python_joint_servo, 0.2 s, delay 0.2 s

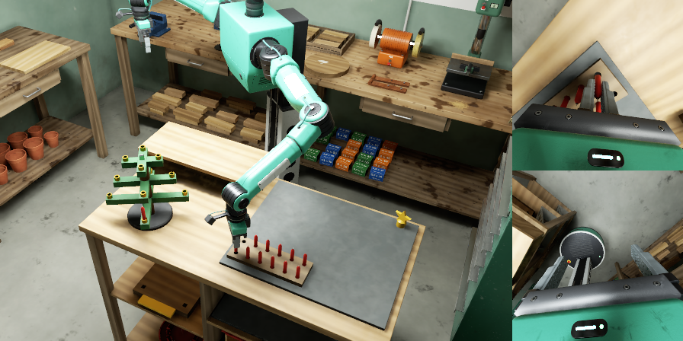R joints 109 62 -92 122 -74 98 -119, 462 -278 368, 0 0 -100, 0 -100 0, 110. L joints 75 87 -100 75 -84 66 -23, 441 744 80, 0 0 -100, -17 -99 0, 11. Torso joints 752. Base. Camera 881 1820 1319, -33 -71 -62, -91 41 2
right.servo_j([1.906, 1.074, -1.599, 2.130, -1.292, 1.710, -2.068])
right.gripper.move(0.110)
left.servo_j([1.315, 1.513, -1.744, 1.309, -1.465, 1.150, -0.397])
left.gripper.move(0.011)
torso.move(0.752)
base.move(0.000, 0.000, 0.000)

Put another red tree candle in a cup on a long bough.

right.servo_j([1.905, 1.073, -1.599, 2.128, -1.293, 1.710, -2.069])
left.servo_j([1.417, 1.561, -1.599, 1.394, -1.536, 1.389, -0.343])
left.gripper.move(0.000)
